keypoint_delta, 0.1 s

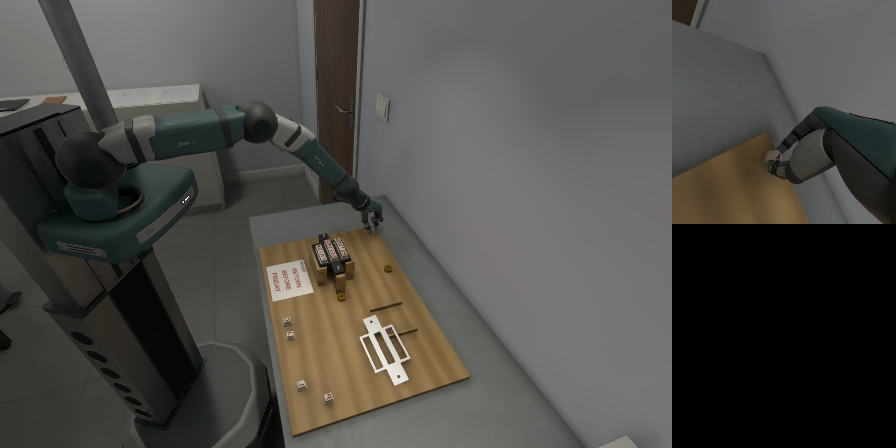R 139 733 931, 11 99 -12, 77 -1 64, 5, tips 15 31 125, 16 60 126, 6 43 72. Base. Camera 773, 0 61 79, 100 -1 0

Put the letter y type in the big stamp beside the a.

R513500482473503543472503528t500503499i500498500m500500500 B500500500
